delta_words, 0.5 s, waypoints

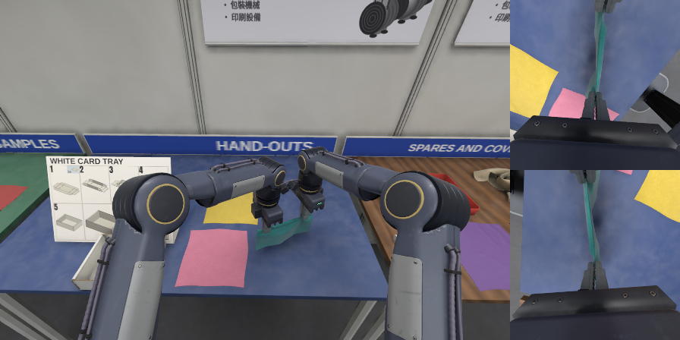R 163 599 537, 1 100 0, -39 0 92, 2. L 35 600 484, 0 100 0, 39 0 -92, 2. Base. Camera 1511, 0 61 79, 100 0 0

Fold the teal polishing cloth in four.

R left 30 away 25 ccw 18 close 2 L left 7 up 1 near 12 ccw 18 close 2 B500500500
